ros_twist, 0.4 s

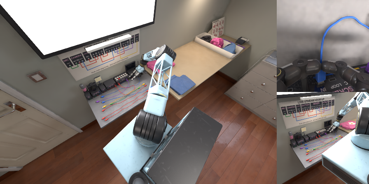R 653 -519 26, 12 35 -93, 12 93 36, 0, tips 0 -15 157, 30 123 158, 0 6 160, -30 114 166. Base. Camera -11 151 994, 41 -42 -81, -72 -69 0

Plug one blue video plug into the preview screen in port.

twist: {linear: {x: -0.041, y: 0.008, z: -0.001}, angular: {x: 0.00, y: 0.00, z: 0.00}}
gripper: {position: 0.000}
thumb: {thumb_x: 0.000, thumb_y: 0.000, thumb_z: 0.000}
index: {index_x: 0.000, index_y: 0.000, index_z: 0.000}
middle: {middle_x: 0.000, middle_y: 0.000, middle_z: 0.000}
ring: {ring_x: 0.000, ring_y: 0.000, ring_z: 0.000}
cmd_vel: {linear: {x: 0.001, y: 0.000}, angular: {z: 0.005}}
